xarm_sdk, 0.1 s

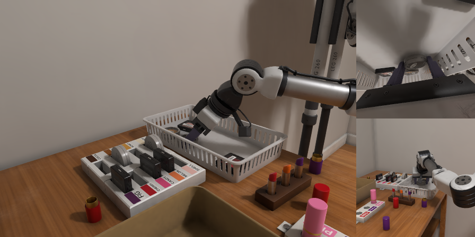R 763 -283 19, 16 -60 -79, 97 26 0, 57. Camera 1246 111 316, -69 -63 -36, -66 75 -3
arm.set_servo_cartesian([762.9, -283.3, 18.6, -179.8, 38.2, 105.0])
arm.set_gripper_position(441)

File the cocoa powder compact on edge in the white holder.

arm.set_servo_cartesian([762.9, -283.3, 24.6, -179.8, 38.2, 105.0])
arm.set_gripper_position(395)
